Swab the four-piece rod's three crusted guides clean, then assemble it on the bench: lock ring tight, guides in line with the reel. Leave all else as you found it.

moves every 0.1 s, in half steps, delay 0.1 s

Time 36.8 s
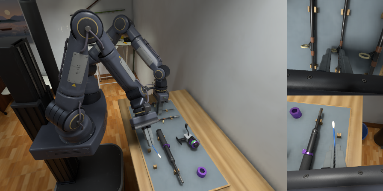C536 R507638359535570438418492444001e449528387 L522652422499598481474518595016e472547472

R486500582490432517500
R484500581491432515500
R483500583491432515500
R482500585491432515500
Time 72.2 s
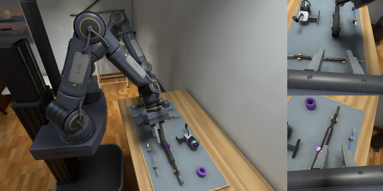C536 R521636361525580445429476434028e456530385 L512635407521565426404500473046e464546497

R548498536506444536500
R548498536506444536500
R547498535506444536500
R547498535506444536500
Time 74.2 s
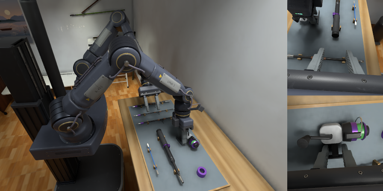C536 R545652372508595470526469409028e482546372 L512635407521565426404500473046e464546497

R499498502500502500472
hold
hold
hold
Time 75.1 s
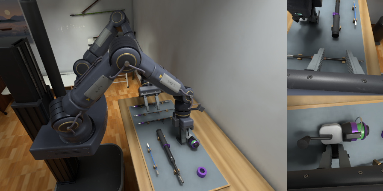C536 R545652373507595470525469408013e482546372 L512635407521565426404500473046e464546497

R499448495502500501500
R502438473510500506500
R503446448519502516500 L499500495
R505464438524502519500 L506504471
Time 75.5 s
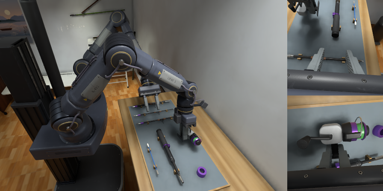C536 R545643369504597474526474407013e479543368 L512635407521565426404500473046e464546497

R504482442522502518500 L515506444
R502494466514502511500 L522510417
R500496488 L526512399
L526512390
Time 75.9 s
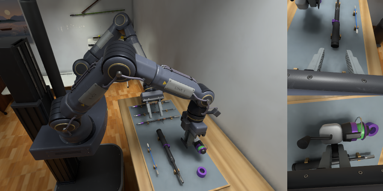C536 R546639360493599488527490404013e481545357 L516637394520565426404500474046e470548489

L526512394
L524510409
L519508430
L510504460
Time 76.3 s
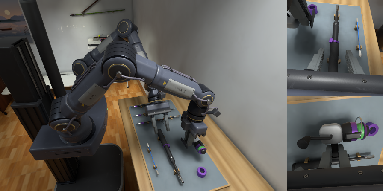C536 R546639359493599487527490404013e481545357 L522640371520565427404500474046e478553466

L501500487
hold
hold
hold
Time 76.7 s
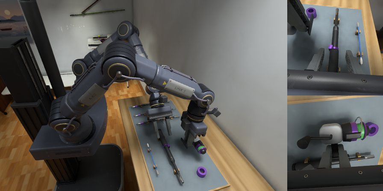C536 R546639360493599487527490404013e481545357 L522641369520565427404500473046e478553464

hold
L498498503
hold
L498498503
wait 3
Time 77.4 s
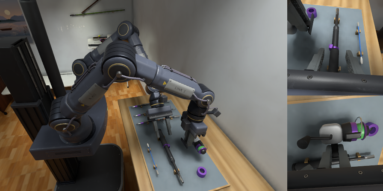C536 R546639359493599487527490404013e481545357 L522641370521565427404500473046e478553465

L501520494
L504544486
L504554486
L502544492
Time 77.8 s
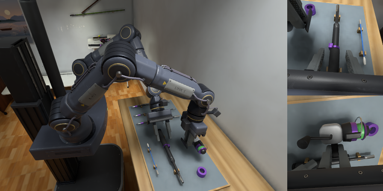C536 R546639359493599487527490404013e481545357 L523648367520565427404500474046e482560464

L498526499
hold
hold
L499498502499500502460
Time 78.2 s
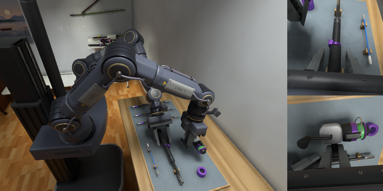C536 R546639359493599487527490404013e481545357 L523651367520565427404500473046e484563464

L499498502499500502460
L499498502500500500460
hold
L497498501
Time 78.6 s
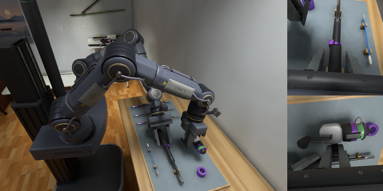C536 R546639359493599487527490404013e481545357 L523651367520565426404500473042e484563464

L497498501498500499465
hold
L499498502500500500500
hold
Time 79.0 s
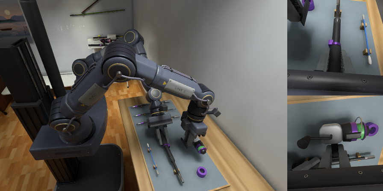C536 R546639360493599487527490404013e481545357 L523651367520564426404500474023e484563464

hold
hold
hold
hold
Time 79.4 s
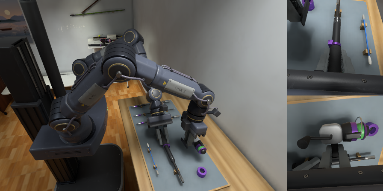C536 R546639359493599487527490404013e481545357 L523651367520565426404500473023e484563464

L494478522494500494500
R492498505 L489454542489500491500
R472496516 L486440555487500490500
R447496526 L485444549489500491500
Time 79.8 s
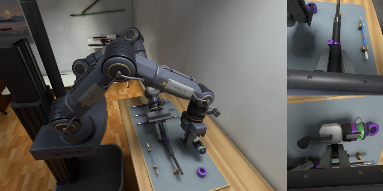C536 R545640360493599487527490404013e480545357 L522645373523560424404502473023e484563472

R433496530 L489464531492500493500
R436496529
R461498519
R484498507
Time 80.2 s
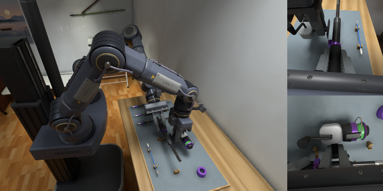C536 R532639366494599487527489404013e472538357 L521640378525556421404505473023e482562484

R496498502
hold
hold
R495496501498500499500
R492494502496500500500
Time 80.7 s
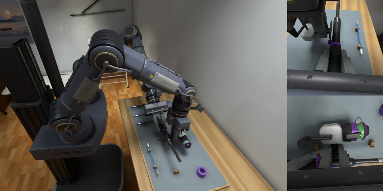C536 R532639366493599487527489404013e472538357 L521640378525556421404505473023e482562484

R492494505
R494496506
R495498509
R494500510
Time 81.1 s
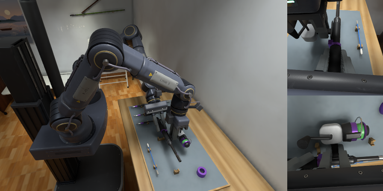C536 R531639367493599485527488404013e472538358 L521640378525556421404505473023e482562484

R495500513
R493500515
R493500515
hold
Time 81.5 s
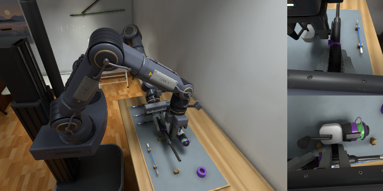C536 R531639368494599485527487405013e472537359 L520640379525557421404505473023e482562485

hold
hold
R502498497
R507496485
R507496485
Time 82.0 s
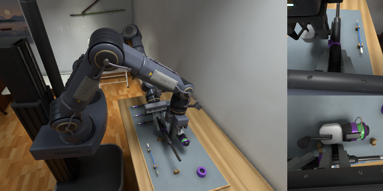C536 R531639368493599485527488405013e472538359 L521640378525556421404505473023e482562484

R502496492
hold
hold
R495498501498502499500
hold
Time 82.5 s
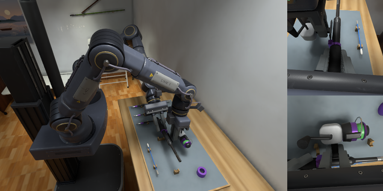C536 R532639366493599486527488404013e472538358 L521640378525556421404505473023e482562484

R493498503
R495498504
R495500509
R494500510
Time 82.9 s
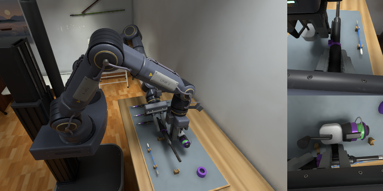C536 R531639366493599485526487404013e472538358 L521640378525556421404505473023e482562484

R495500513
R495498513
R496498511
hold
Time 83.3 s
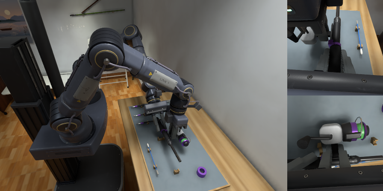C536 R530639369493599485526487404013e472537359 L521640378525556421404505473023e482562484

hold
hold
R492500516504502500500
R489502531506502501500
R485502545510502503500
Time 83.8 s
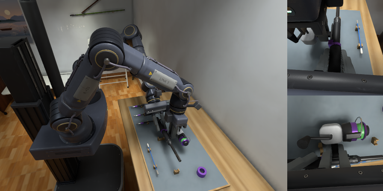C536 R530640370493599485526487404013e472537359 L520640379525557421404505473023e482562485

R484502554511502504500
R485500549 L502494485
hold
hold
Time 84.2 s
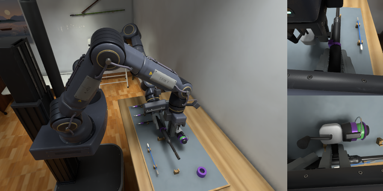C536 R530640373493599486527489404013e472538360 L520640381525558422404504472023e481561486

R486498531
R491496515506502501500
R497494498503502499500
R500494484500502500500
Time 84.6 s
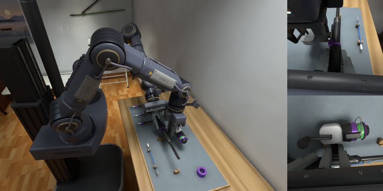C536 R530640372493599486527488404013e472538359 L520640380525557422404504472023e481561485

R503494479498502499500
R501494482
R500496488
hold
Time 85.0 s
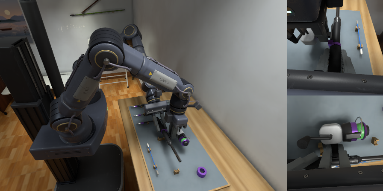C536 R530639369493599485526488404013e472537359 L521640377525556421404505473023e482562484

R501498494
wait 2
R498498499
R498498503500500500517
R498498503
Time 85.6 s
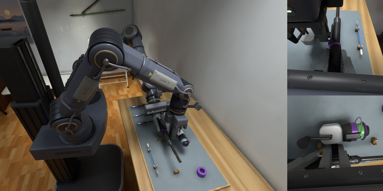C536 R530639368493599486526488404013e472537359 L521640377525556421404505473023e482562483

hold
hold
L499496502498500499500
hold
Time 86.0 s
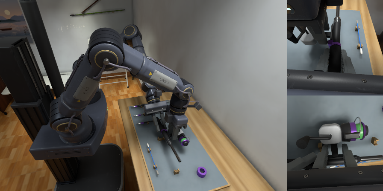C536 R531639369493599486526488404030e472538359 L521640378525556421404505473023e482562484

R498494503
R499470506
R503446507497496501522
R515440490495478504500
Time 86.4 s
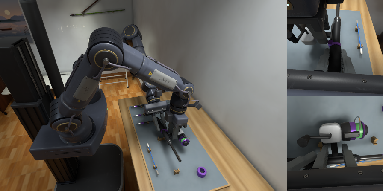C536 R531635369493599485526488404030e470536359 L521640378525556421404504473023e482562484

R525452473492458509500
R531474456488444512500
R533494450487440513500 L498498503
R533504445487438513500 L492492521
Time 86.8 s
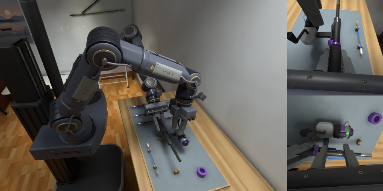C536 R536628363492597477555485418050e472538357 L521640378525556421404504473023e482562484

R533506445487436513500 L486488543
R535504446487434513500 L480482565
R536504447487436513500 L478478580
R535502449486438512500 L476472586496500502500
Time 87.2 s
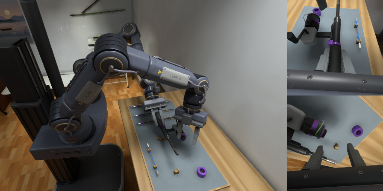C536 R544629352496594466587486452052e477542355 L518637388525556421404505473023e477559495

R535502449486438512500 L478468587494500506500
R536504447487434513500 L482464589492500509500
R538508448487436513500 L484460589491502511500e436476560
R534520451488440512500 L485456584489502514500e437478551
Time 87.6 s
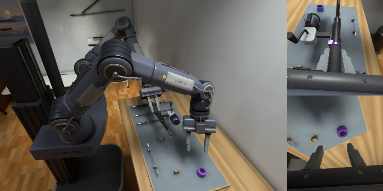C536 R551630342503591458599492490052e478544353 L514632404523555419404500473023e468555506

R528538461489448510500 L489458577489500514500
R517554475494468506500 L491462565490500513500
R505560491 L492470551492500509500
R498542499500498500500 L496482530
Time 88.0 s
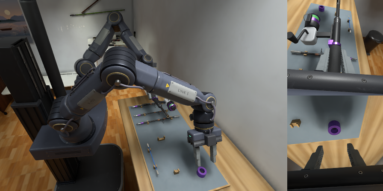C536 R557637334512588454597500525052e481548350 L512624420517551416404489474023e455550514

R497514501 L497492510497500501500
L498496499
hold
hold
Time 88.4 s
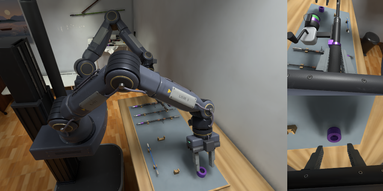C536 R557643334512588455596500526052e483550350 L512622423516550415404486474023e452549515

hold
hold
L498498499
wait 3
R498520499 L500498500
R498544499
R497554498500498500500
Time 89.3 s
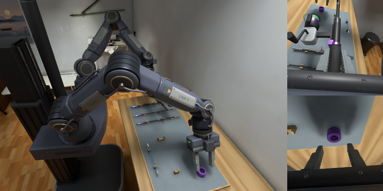C536 R557644334512588455596500526052e484550350 L512622423516550415404486474023e453549515

R498542499
R498524499
hold
hold
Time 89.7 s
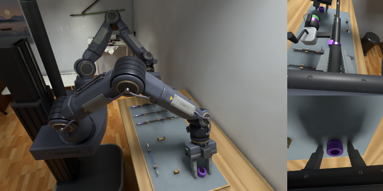C536 R557653333513588455596500527052e487554351 L512622423516550415404486474023e453549515

R497498501500500500460
R497498501500500500460
R497498501500500500460
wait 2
R498498499500500500460
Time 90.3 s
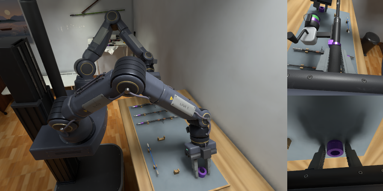C536 R557653334513588455596500527034e487554351 L512622423516550415404486474023e453549515

R498498499500500500490
R497498501500500500490
R499498502501500498490
hold
hold
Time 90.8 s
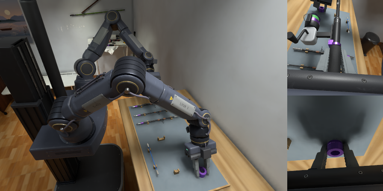C536 R557653334513588455596500527034e487554351 L512622423516550415404486474023e453549515

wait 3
R497466501 L494492517497500501500
R496434507 L490484536496500502500
R492408537505494496500 L485476556495500504500
R485406572511486493500 L484472565494502506500
